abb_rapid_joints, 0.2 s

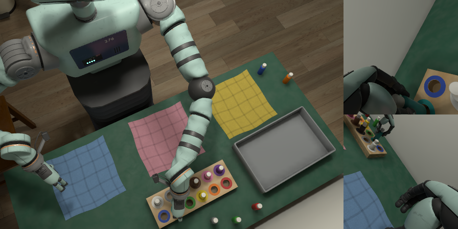R joints 5 71 1 137 81 -85 56, 386 -307 172, 0 0 -100, 97 26 0, 36, tips 13 15 104, 18 64 105, 3 64 105. L joints 76 20 -64 55 69 -62 48, 648 7 91, -1 2 -100, -92 39 2, 17, tips 12 -22 104, 18 -51 106, 3 -52 105. Torso joints 256. Base. Camera 682 -45 1152, -32 17 -93, 45 89 1
T_ROB_R: MoveAbsJ [4.8,70.8,1.0,136.7,81.3,-84.9,56.3], vmax, fine, tool0;
T_ROB_R: g_MoveTo 36.2;
T_ROB_R: Set_thumb [12.6,14.8,104.3];
T_ROB_R: Set_index [17.9,63.5,105.2];
T_ROB_R: Set_middle [3.4,63.7,105.2];
T_ROB_L: MoveAbsJ [75.6,20.2,-63.9,55.1,68.7,-61.7,48.0], vmax, fine, tool0;
T_ROB_L: g_MoveTo 16.9;
T_ROB_L: Set_thumb [12.5,-22.1,104.5];
T_ROB_L: Set_index [18.2,-50.8,105.8];
T_ROB_L: Set_middle [3.0,-52.4,105.2];
Set_torso [255.6];
Set_base [0.0,0.0,0.0];

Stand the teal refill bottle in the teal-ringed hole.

T_ROB_R: g_MoveTo 36.7;
T_ROB_R: Set_thumb [12.7,14.0,104.8];
T_ROB_R: Set_index [17.9,64.1,104.9];
T_ROB_R: Set_middle [3.5,64.3,105.0];
T_ROB_L: MoveAbsJ [75.4,20.1,-64.0,55.0,68.4,-61.4,48.0], vmax, fine, tool0;
T_ROB_L: g_MoveTo 2.3;
T_ROB_L: Set_thumb [13.6,-34.2,101.5];
T_ROB_L: Set_index [17.4,-42.0,103.0];
T_ROB_L: Set_middle [3.3,-48.8,103.9];
Set_base [-0.1,0.1,0.0];
